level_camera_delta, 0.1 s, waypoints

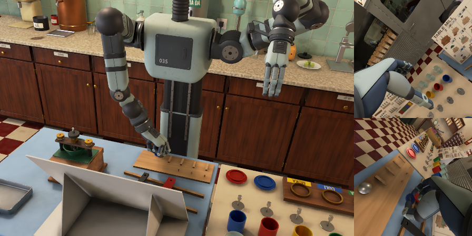R -31 697 915, 0 100 1, 92 1 -39, 10, tips 14 22 91, 15 54 92, 6 37 56, -8 35 50. L 261 331 761, 0 100 0, 25 0 97, 81, tips 13 10 103, 18 -89 104, 3 -89 105, -11 -90 102. Base. Camera 776, 3 51 86, 100 -6 0

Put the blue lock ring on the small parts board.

R530540505500491499496t500503498i501496498m500500500r500500499 L500500501500500500500 B499499500
